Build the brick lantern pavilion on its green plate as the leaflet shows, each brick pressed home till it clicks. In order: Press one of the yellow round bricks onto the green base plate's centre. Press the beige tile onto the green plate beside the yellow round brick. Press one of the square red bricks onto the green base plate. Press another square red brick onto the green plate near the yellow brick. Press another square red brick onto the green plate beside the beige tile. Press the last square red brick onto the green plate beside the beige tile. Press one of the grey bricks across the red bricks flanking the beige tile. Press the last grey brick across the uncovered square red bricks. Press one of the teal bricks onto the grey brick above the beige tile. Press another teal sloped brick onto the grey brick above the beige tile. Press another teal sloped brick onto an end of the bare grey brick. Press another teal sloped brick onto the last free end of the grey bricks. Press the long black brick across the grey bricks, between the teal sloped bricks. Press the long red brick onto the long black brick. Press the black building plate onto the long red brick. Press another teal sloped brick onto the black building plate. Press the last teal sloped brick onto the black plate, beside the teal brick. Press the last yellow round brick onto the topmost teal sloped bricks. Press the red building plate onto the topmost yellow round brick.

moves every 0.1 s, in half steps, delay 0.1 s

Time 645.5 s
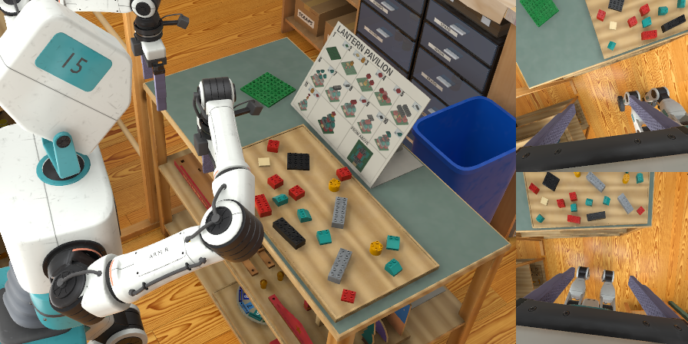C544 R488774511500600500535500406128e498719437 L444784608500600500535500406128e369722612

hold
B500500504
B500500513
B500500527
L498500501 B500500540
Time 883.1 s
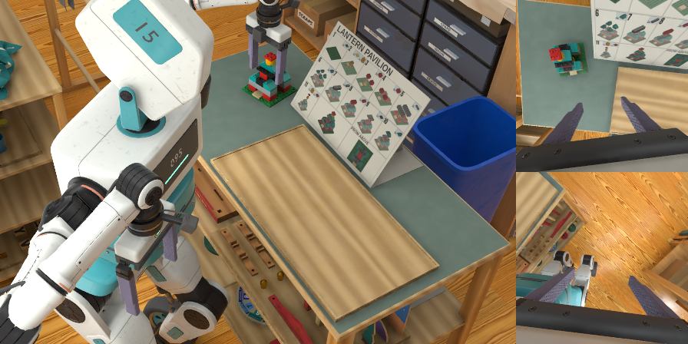C544 R460774450500600500458500409128e411736400 L517801652500600501571501430090e444749656

hold
L500502500
hold
L500500500
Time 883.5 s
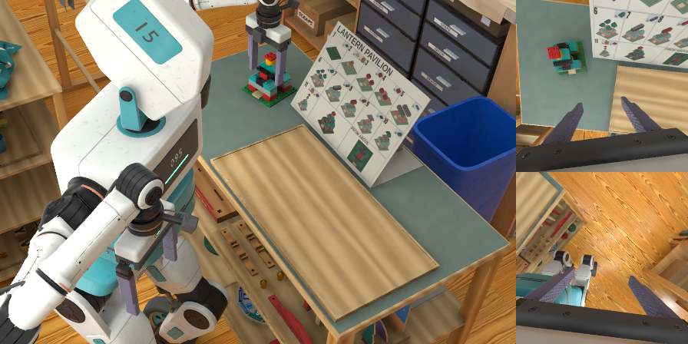C544 R460774450500600500458500409128e411736400 L517801651500600500571500429090e444749656

hold
hold
hold
hold
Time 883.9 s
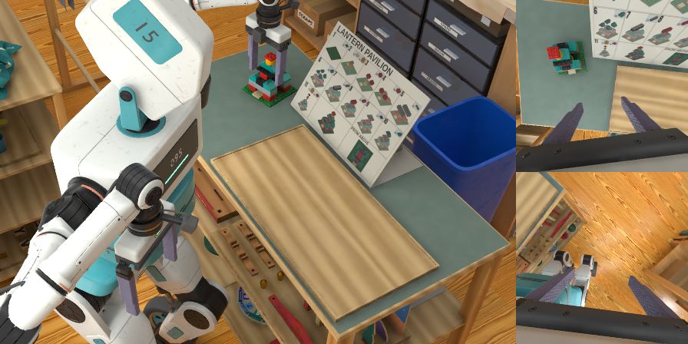C544 R460774450500600500458500409128e411736400 L517801651500600500571500429090e444750656

hold
hold
hold
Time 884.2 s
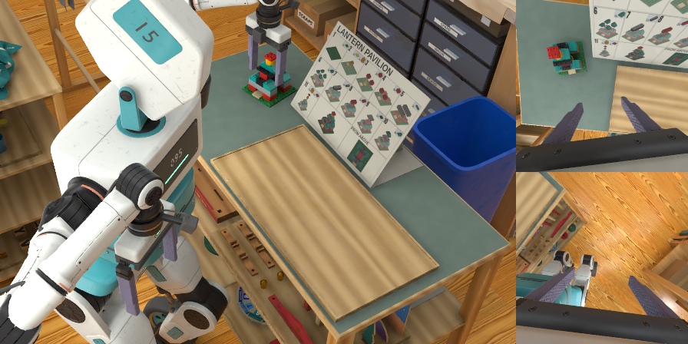C544 R460774450500600500458500409128e411736400 L517801651500600500571500429090e444749656

hold
hold
hold
hold
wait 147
done
